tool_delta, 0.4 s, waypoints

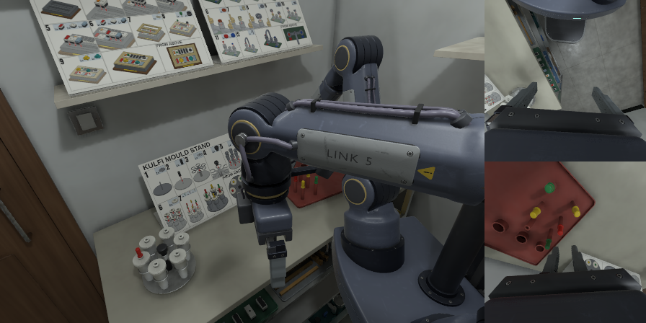R 158 582 907, -24 97 10, -39 0 -92, 24. L 16 351 296, 0 100 0, 11 0 -99, 110. Base. Camera 727, -4 51 86, 100 9 0

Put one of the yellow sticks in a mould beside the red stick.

R563445496500500499500 L500500500500500500500 B500500500
